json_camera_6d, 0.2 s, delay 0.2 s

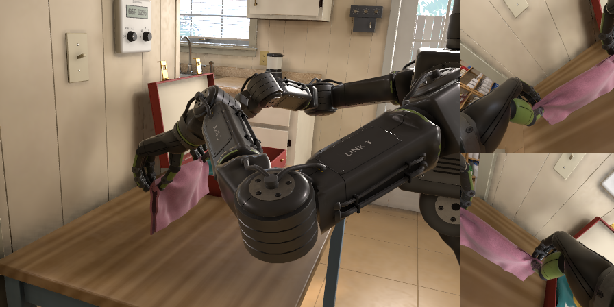R -69 8 1067, -24 93 27, -92 -31 25, 5, tips 16 41 122, 20 60 125, 4 61 125, -13 56 122, -27 59 109. L -145 60 884, -18 90 39, 88 33 -34, 6, tips 17 -40 123, 21 -61 125, 4 -61 125, -13 -55 122, -27 -58 109. Base. Camera 461, 4 -96 -27
{"right": {"position": [-0.069, 0.008, 1.067], "rotation": [-0.321, 0.189, -0.928, -0.916, -0.310, 0.254], "gripper": 0.005, "thumb": [0.016, 0.041, 0.122], "index": [0.020, 0.060, 0.125], "middle": [0.004, 0.061, 0.125], "ring": [-0.013, 0.056, 0.122], "little": [-0.027, 0.059, 0.109]}, "left": {"position": [-0.145, 0.060, 0.884], "rotation": [0.431, -0.283, 0.857, 0.883, 0.327, -0.336], "gripper": 0.006, "thumb": [0.017, -0.040, 0.123], "index": [0.021, -0.061, 0.125], "middle": [0.004, -0.061, 0.125], "ring": [-0.013, -0.055, 0.122], "little": [-0.027, -0.058, 0.109]}, "base": [0.000, 0.000, 0.000]}

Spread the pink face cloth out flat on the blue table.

{"right": {"position": [-0.074, 0.007, 1.070], "rotation": [-0.328, 0.190, -0.925, -0.911, -0.324, 0.256], "gripper": 0.000, "thumb": [0.017, 0.050, 0.119], "index": [0.020, 0.052, 0.123], "middle": [0.004, 0.058, 0.123], "ring": [-0.013, 0.057, 0.122], "little": [-0.027, 0.058, 0.109]}, "left": {"position": [-0.151, 0.060, 0.886], "rotation": [0.431, -0.286, 0.856, 0.881, 0.339, -0.331], "gripper": 0.000, "thumb": [0.017, -0.051, 0.118], "index": [0.020, -0.053, 0.123], "middle": [0.004, -0.056, 0.123], "ring": [-0.013, -0.056, 0.122], "little": [-0.027, -0.058, 0.109]}, "base": [0.000, 0.000, 0.000]}
